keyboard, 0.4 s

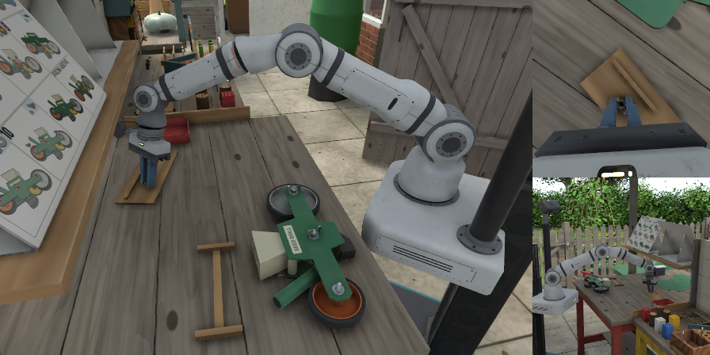R -317 546 768, -17 96 -22, -80 0 60, 15. Base. Camera 568, 0 57 82, 100 0 0

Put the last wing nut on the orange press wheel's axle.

> d6 r27 w1 x15
